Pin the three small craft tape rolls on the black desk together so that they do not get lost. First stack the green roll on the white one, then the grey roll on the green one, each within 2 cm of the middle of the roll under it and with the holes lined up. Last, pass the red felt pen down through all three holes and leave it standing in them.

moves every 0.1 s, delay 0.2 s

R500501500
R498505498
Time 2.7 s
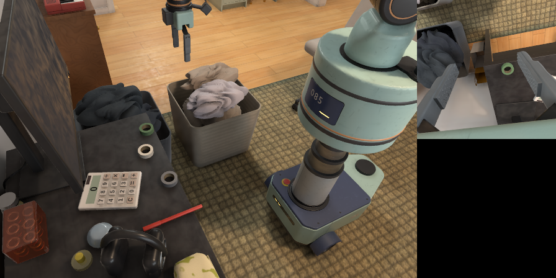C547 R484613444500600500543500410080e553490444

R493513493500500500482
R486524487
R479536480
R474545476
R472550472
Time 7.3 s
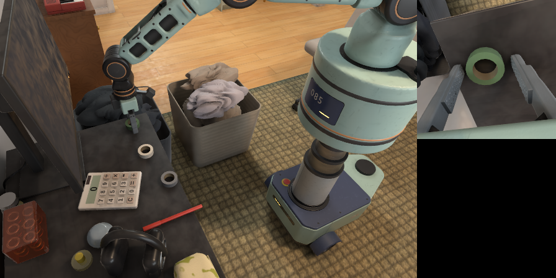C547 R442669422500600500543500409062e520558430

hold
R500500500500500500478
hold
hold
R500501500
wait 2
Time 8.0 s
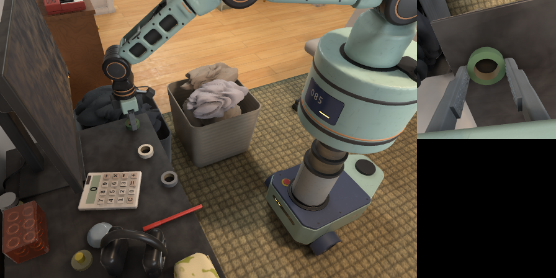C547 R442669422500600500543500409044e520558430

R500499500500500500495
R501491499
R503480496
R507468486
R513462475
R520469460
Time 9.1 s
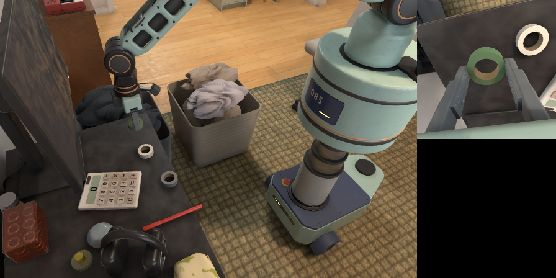C547 R450656406500600500543500410044e524540421

R511506478
hold
hold
R501501500
hold
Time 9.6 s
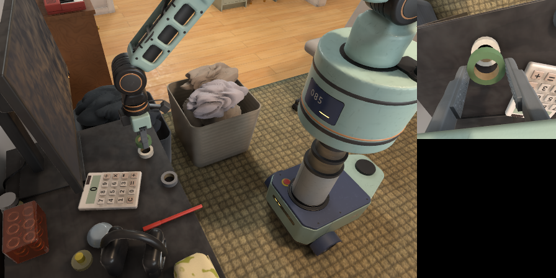C547 R457657392500600500543500410044e526538413

hold
R499510501
R499519502
R499525502
R500524502500500500518
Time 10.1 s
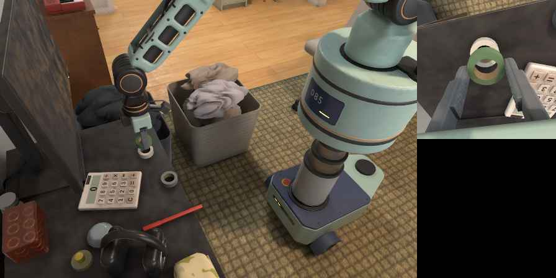C547 R457658392500600500543500409044e526538413

R500515501
hold
hold
R500501500
hold
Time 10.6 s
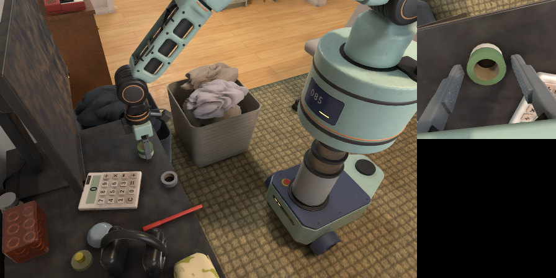C547 R457665392500600500543500409062e525544413

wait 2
R500490500
R502480498
R509469488
R519468476
R530477461
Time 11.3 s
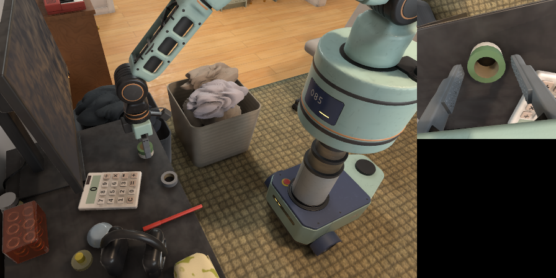C547 R457663392500600500543500409062e525542413

R538489452
R541503448
R540512449
R533517458
R524518470
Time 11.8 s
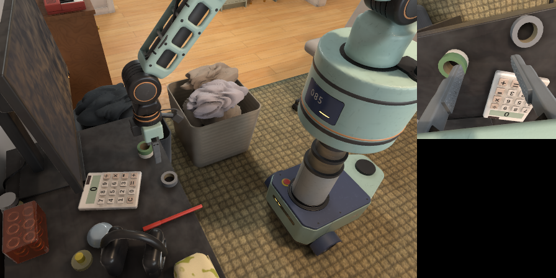C547 R468655378500600500543500410062e531531404

R513514483
hold
hold
hold
R501501500
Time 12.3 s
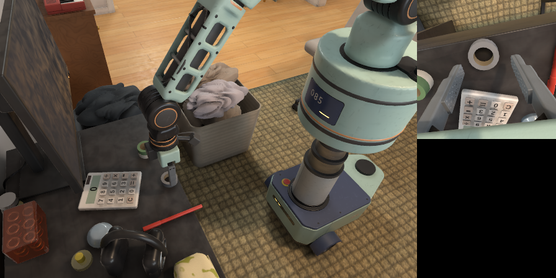C547 R478660365500600500543500409062e535532395

hold
R500506501
R499514504
R498522505
R498526504
R499521502
R500514501
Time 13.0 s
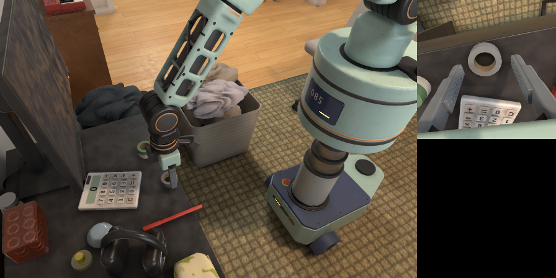C547 R477665366500600500543500409062e534535395

hold
hold
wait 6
R500501500500500500478
hold
hold
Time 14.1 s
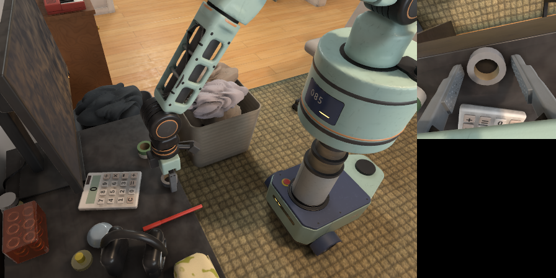C547 R477669367500600500543500409062e532539395

hold
hold
hold
R500495500500500500494
R500485501
R496470505
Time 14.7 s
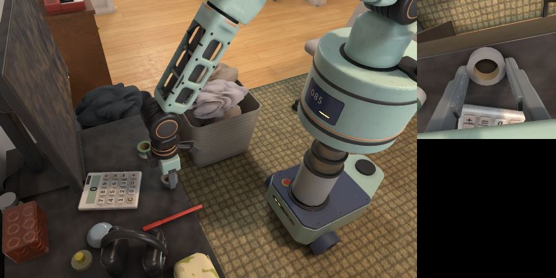C547 R477669367500600500543500409045e532539395

R492456512
R482454523
R472465536
R464481546
R460494552
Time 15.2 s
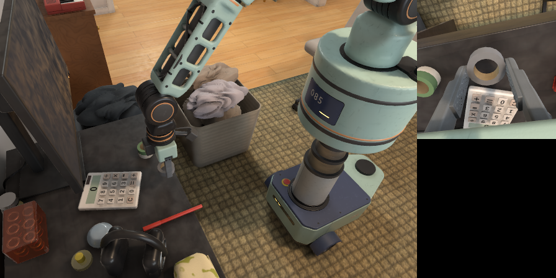C547 R475657369500600500543500410045e534530398

R462501549
R469506541
R478507528
R488506515
hold
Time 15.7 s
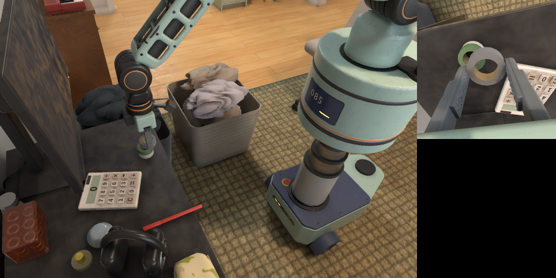C547 R460653388501600500543500410045e528533411

hold
hold
hold
R500510499
R500519499
R500524499
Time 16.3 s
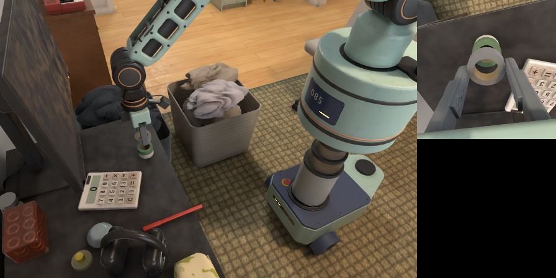C547 R457654392500600500543500410045e527535413

R500522500500500500517
R501514500
R500508500
hold
hold
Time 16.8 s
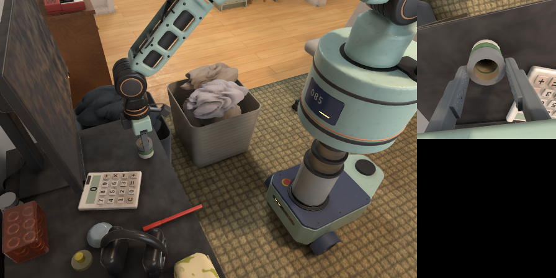C547 R457661392501600500543500409045e526541413

hold
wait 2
R501491500
R501480498
R505470487
R510468473
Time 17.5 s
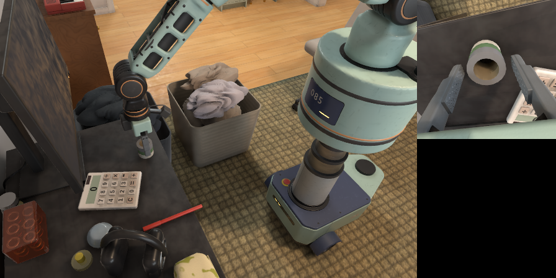C547 R457662392500600500543500410062e526541412

R518478456500500500500
R522488445500500500460
R524497439500500500460
R524500436500500500460
R524500435500501500460
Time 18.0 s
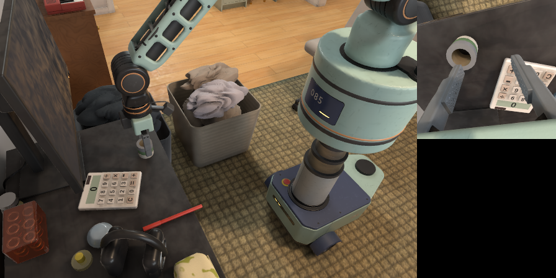C547 R461651380500600500543500409062e530532406

R525501435500501500477
R525505436
R524511439
R521524446
R517536456
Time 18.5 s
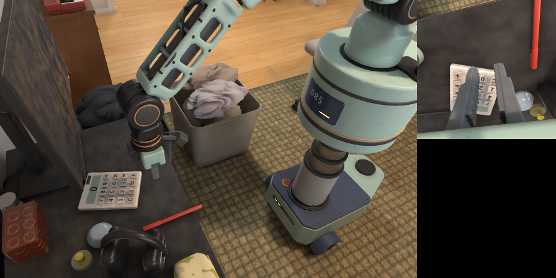C547 R471651354500600500542500409018e536534391

R512541469
R508536480
R504523490
R502512495
hold
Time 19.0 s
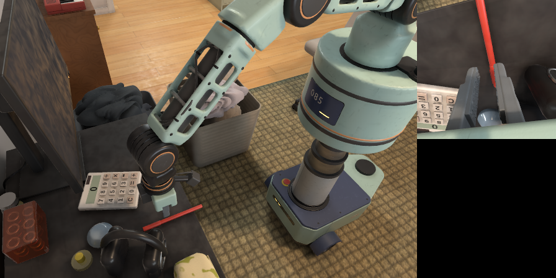C547 R478663337500600500542500409018e539546380

hold
hold
R500508501
R500515502
R500521502
R500519501
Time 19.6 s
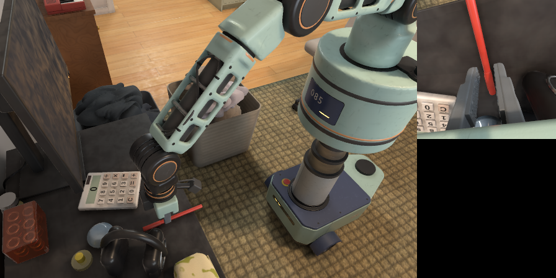C547 R478666335500600500542500409018e539549379

R500513500
R500507500
R500503500
hold
hold
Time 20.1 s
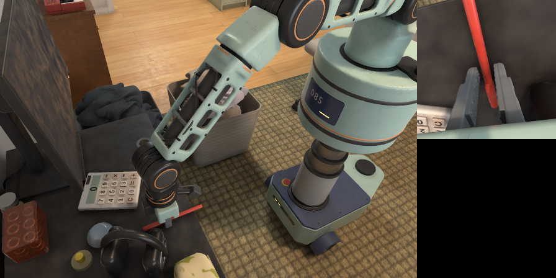C547 R478672336500600500542500409018e538554379

R500501500500500500490
hold
hold
hold
R501501500500500500497
hold
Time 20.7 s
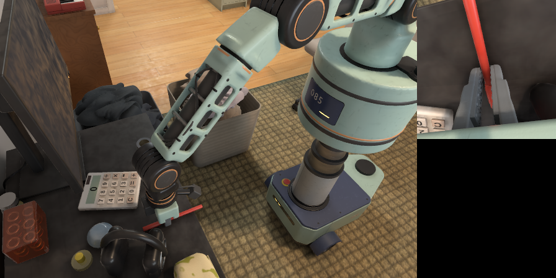C547 R478673336500600500542500409010e538555379

R500498500500500500497
R500488500
R499474501500500501500
R496458507498500505500
R492448513495500510500
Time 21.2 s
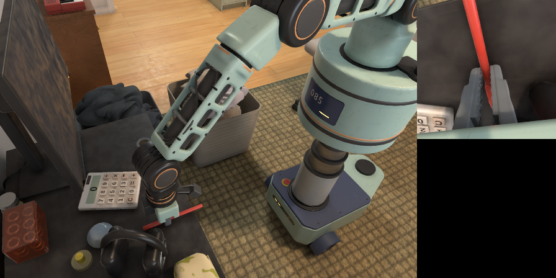C547 R479671336500600500542500409010e538554379

R488449521493500516500
R486456525491500519500
R485465527490500521500
R483471529490500522500
R483476530490501523500
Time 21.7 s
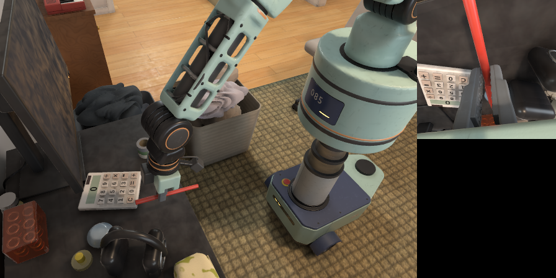C547 R475652342482598492542500409010e542531383

R483478529490502523500
R484480528490502523500
R484480529490503523500
R484481529491503523500
R485482529491503523500
